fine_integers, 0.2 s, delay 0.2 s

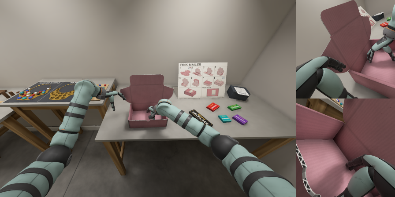R 633 -30 13, 0 11 -99, 93 37 4, 81, tips 13 -11 103, 18 89 104, 3 90 105. L 627 164 141, -9 -33 -94, -87 49 -8, 81, tips 13 11 103, 18 -89 104, 3 -90 105. Base. Camera 170 -1 544, 78 -2 -62, -2 -100 0
63261,-3008,1343,-17258,-25540,-1402,8060,1272,-1080,10288,1807,8943,10412,326,9003,10535,62728,16419,14119,14330,-24896,3495,8060,1284,1055,10320,1826,-8883,10435,326,-8981,10538,0,0,0

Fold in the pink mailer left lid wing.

63149,-3040,473,-17180,-25394,-1126,7198,1375,-576,10389,1884,8937,10423,301,8238,10696,63886,19232,14979,18497,-20544,4717,8060,1287,1087,10321,1818,-8887,10462,305,-8997,10573,-2,-1,1
